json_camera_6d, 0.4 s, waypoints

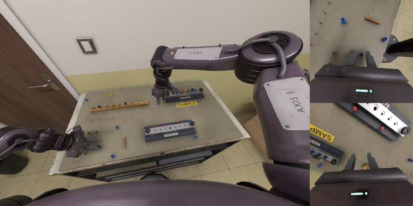R 38 -14 634, 0 64 76, -71 54 -45, 36. L -317 222 549, 45 40 80, 42 69 -58, 28. Base. Head -2 50. Camera 623, 0 -64 -77
{"right": {"position": [0.038, -0.014, 0.634], "rotation": [0.705, 0.541, -0.459, -0.709, 0.540, -0.453], "gripper": 0.036}, "left": {"position": [-0.317, 0.222, 0.549], "rotation": [0.786, -0.600, -0.148, 0.421, 0.695, -0.583], "gripper": 0.028}, "base": [0.000, 0.000, 0.000], "head": [-0.029, 0.868]}

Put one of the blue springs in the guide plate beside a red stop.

{"right": {"position": [0.038, -0.014, 0.633], "rotation": [0.706, 0.541, -0.457, -0.708, 0.541, -0.454], "gripper": 0.036}, "left": {"position": [-0.316, 0.238, 0.569], "rotation": [0.786, -0.601, -0.148, 0.422, 0.695, -0.582], "gripper": 0.028}, "base": [0.000, 0.000, 0.000], "head": [-0.028, 0.868]}
